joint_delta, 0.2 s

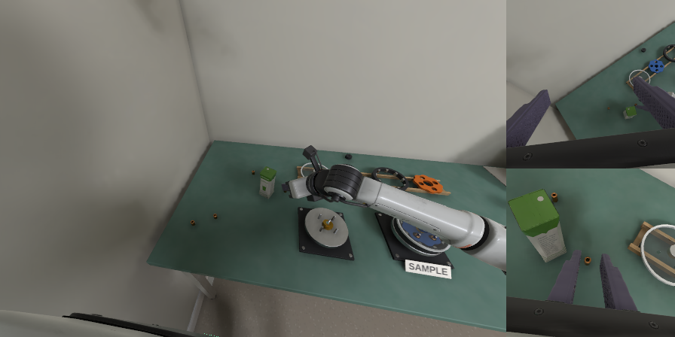R joints 61 36 -77 107 -141 63 47, 555 -55 52, 56 30 -77, 47 -88 0, 30. L joints 151 -16 127 45 -110 -94 137, 587 184 602, 57 -31 -76, -48 -88 0, 128. Torso joints 394. Base. Camera 151 13 517, 71 11 -70, 16 -99 0

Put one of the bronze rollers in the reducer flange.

R497493499492494498501500 B500500500
